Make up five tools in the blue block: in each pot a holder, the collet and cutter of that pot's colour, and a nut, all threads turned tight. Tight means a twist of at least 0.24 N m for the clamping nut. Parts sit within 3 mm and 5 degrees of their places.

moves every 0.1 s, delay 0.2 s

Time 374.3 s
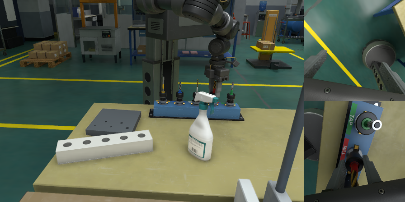C523 R572600502500600500520500402034e542503457 L693518598500600500421500438110e660437651

R499502500501560500500e498506500
R499502500500560500500
R499502500500560500500e499501499
R499502500500559500500e503493501
R499502500500560500500
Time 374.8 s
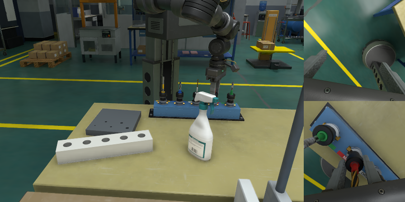C523 R572600502500600500427500432034e541505457 L693519598500600500421500438110e660437651

R499502500500560499500
R499502501500560499500e498505499
R499502501500559499500
R499502501500559500500
R500502501500559500500e500500499
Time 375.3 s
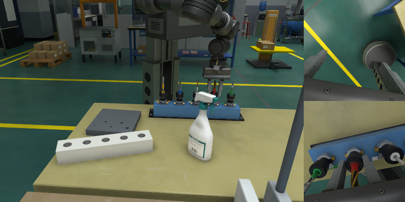C523 R572600501500600500404500527034e541505457 L693518598500600500421500438110e660437651

R500502500500560500500e502494500
R500502501500560499500
R500502501500559499500e500503501
R500502500500559500500
R500502500500557500500
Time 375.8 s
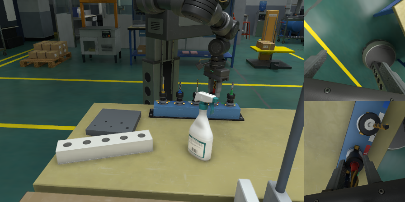C523 R572600502500600500472500596034e541504457 L693518598500600500421500438110e660437651

R500502500499547500500
R500502500500533500510
R500502500500518500508
hold
hold
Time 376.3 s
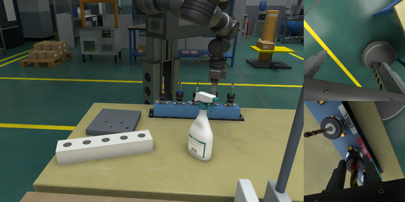C523 R572600502500600500540500592037e540507456 L693518598500600500421500438110e660437651

hold
hold
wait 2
R500500500500477500500e502494500
R500499500500455500500
R500499500500442500500
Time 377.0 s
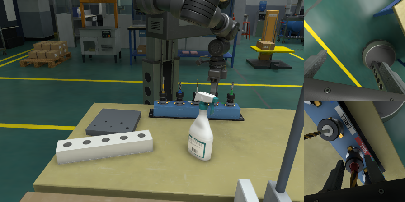C523 R572600502500600500540500592042e541506457 L693518598500600500421500438110e660437651

R500499500500441500500
R499500500500442500500e503494502
R500499500500442500500
R500499500500441500500
R500499500500441500500
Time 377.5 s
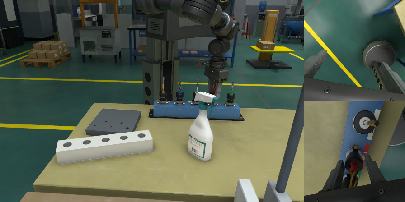C523 R572600502500600500445500584042e542503457 L693518598500600500421500438110e660437651

R500499500500441500500e504492501
R500499500500440500500
R500500500500441500500
R499500499500441500500
R500500499500442500500e501493500
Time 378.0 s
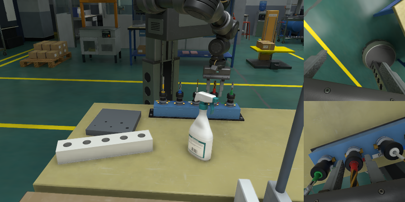C523 R572600502500600500400500496042e543500458 L693518598500600500421500438110e660437651

R500499500500442500500
R500499500500441500500
R500500500500441500500
R500500500500441500500e503494502
R500500500500441500500
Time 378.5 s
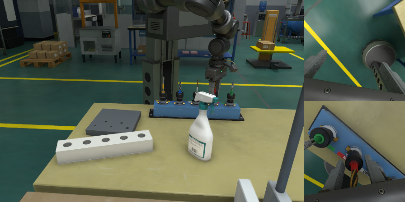C523 R572600502500600500451499413042e544498459 L693518598500600500421500438110e660437651

R500500500500441500500
R500500500500441500500e503493502
R500500500500442500500
R500500500500441500500
R500501501501441500500
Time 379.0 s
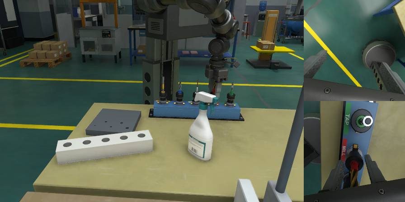C523 R572599502500600499549499413042e546495460 L693518598500600500421500438110e660436651

R500500500500440500500e502494502
R499500499500441500500
R499499500500441500500
R500499500500442501500e504493503
R500500500500443501500
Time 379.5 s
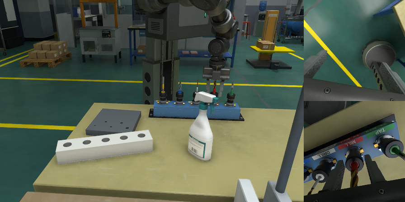C523 R572600502500600500600500496042e547492460 L693519598500600500421500438110e660437651

R500500500500454500500
R500500500500468500500
R500500500500483500500
hold
hold
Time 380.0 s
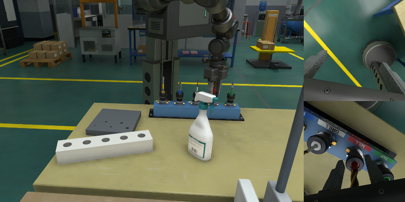C523 R572600502500600500574500567042e548491462 L693519598500600500421500438110e660437651

R500500500500501500482
hold
hold
hold
hold
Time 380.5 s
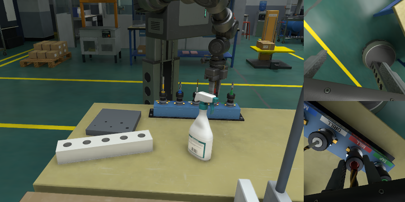C523 R572600502500600500572500569034e548491462 L693518598500600500421500438110e660437651

hold
R499500500500522500500
R499500500500545500500e498501498
R499500500500558499500
R499500500500559499500
R500500500500559500500
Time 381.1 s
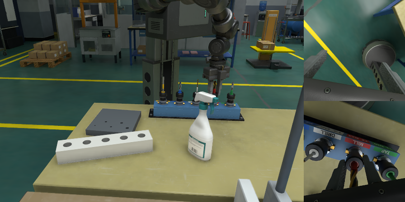C523 R572600502500600500596500526034e548491461 L693518598500600500421500438110e660437651

R500500500500559500500
R500500500500559500500e498503498
R499500500500559499500
R499500500500559500500
R499500500500559500500
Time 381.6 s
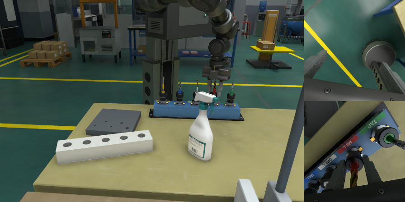C523 R572600502500600500573500431034e546494460 L693518598500600500421500438110e660436651

R499500500500559500500e498505499
R499500500499559500500
R499500500499559500500
R499500500500559500500e499504499 Le500501500
R499500500500559500500
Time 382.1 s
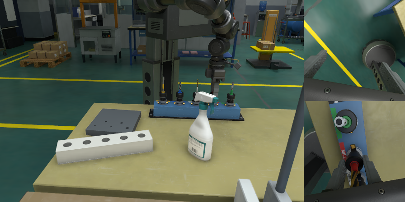C523 R572600502500600500489500401034e545497459 L693519598500600500421500438110e660437651

R499500500500559500500
R499500500500559500500
R499500500500559500500
R499500500500560501500e501503500
R499500500500559501500
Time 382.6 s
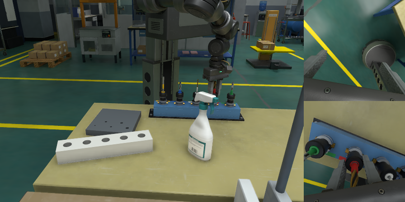C523 R572600502501600500405501467034e542501458 L693519598500600500421500438110e660437651

R499500500500559500500
R499500500500559500500
R500500500500559500500e500503500
R500500500500559500500
R500500500500558500500
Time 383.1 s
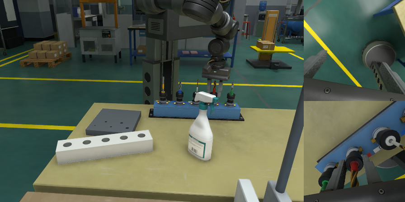C523 R572600502500600500424500565034e542503457 L693518598500600500421500438110e660437651

R500500500500559500500
R500500500500559500500e498503498
R500500500500557500500
R500500500500546500500
R500500500500531500510
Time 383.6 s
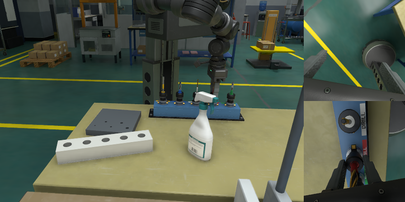C523 R572600502500600500515500599034e541505457 L693519598500600500421500438110e660437651

R500500500500516500508
R500500500500507500500
hold
hold
hold
